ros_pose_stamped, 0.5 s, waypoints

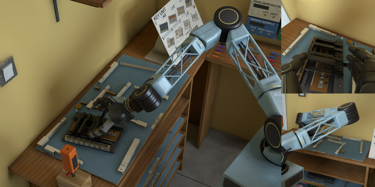R 725 309 99, 70 32 -64, 50 -86 12, 118, tips 0 -74 176, 30 68 178, 0 67 179, -30 73 178. Camera -124 1021 1223, 49 -57 -67, -76 -65 0
pose: {position: {x: 0.7250, y: 0.3089, z: 0.0990}, orientation: {x: -0.866, y: -0.261, z: -0.423, w: 0.060}}
gripper: {position: 0.1177}
thumb: {thumb_x: 0.0000, thumb_y: -0.0739, thumb_z: 0.1759}
index: {index_x: 0.0303, index_y: 0.0679, index_z: 0.1785}
middle: {middle_x: 0.0000, middle_y: 0.0671, middle_z: 0.1787}
ring: {ring_x: -0.0303, ring_y: 0.0727, ring_z: 0.1775}

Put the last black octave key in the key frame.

pose: {position: {x: 0.7226, y: 0.3098, z: 0.0858}, orientation: {x: -0.864, y: -0.261, z: -0.426, w: 0.058}}
gripper: {position: 0.1138}
thumb: {thumb_x: 0.0000, thumb_y: -0.0703, thumb_z: 0.1764}
index: {index_x: 0.0303, index_y: 0.0683, index_z: 0.1785}
middle: {middle_x: 0.0000, middle_y: 0.0669, middle_z: 0.1787}
ring: {ring_x: -0.0303, ring_y: 0.0667, ring_z: 0.1785}
